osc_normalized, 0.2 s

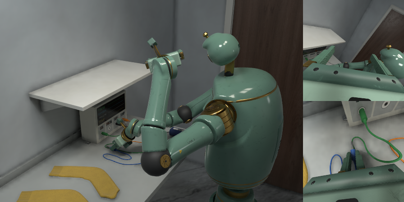R 626 49 20, 67 -10 -73, -14 -99 0, 14. L 310 170 561, 33 -94 -7, -90 -34 29, 110. Base. Camera -86 1271 868, 35 -85 -39, -93 -38 0

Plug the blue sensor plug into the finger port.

[-0.005, -0.014, 0.110, 0.000, 0.000, 0.000, 1.00, 0.000, 0.000, 0.000, 0.000, 0.000, 0.000, -1.00, 0.000, 0.000, 0.000]
